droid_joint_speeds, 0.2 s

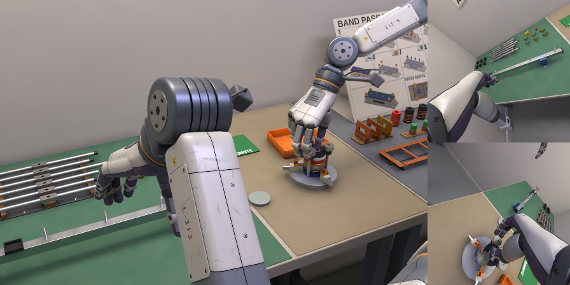R joints 122 31 -133 101 -30 37 120, 501 -60 92, 0 0 -100, 0 100 0, 28, tips 15 25 124, 23 69 125, 6 68 125, -10 40 66, -22 39 60. L joints 21 78 18 116 80 -97 21, 438 446 241, 0 0 -100, -100 0 0, 96, tips 15 12 123, 21 -106 124, 4 -106 125, -13 -107 122, -28 -104 102. Torso joints 633. Base. Camera -7 771 665, 61 -62 -50, -72 -70 -1

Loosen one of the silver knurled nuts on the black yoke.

[0.00, 0.00, 0.01, 0.00, 0.00, 0.02, -0.01, 0.78, 0.000, 0.020, 0.000, 0.000, -0.020, 0.000, 0.000, -0.021, 0.000, 0.000, 0.000, 0.000, 0.000, 0.000, 0.000, -0.01, -0.01, 0.01, 0.00, 0.00, -0.01, 0.00, 0.00, 0.000, 0.000, 0.000, 0.000, 0.000, 0.000, 0.000, 0.000, 0.000, 0.000, 0.000, 0.000, 0.000, 0.000, 0.000, 0.000, 0.000, 0.000, 0.00]
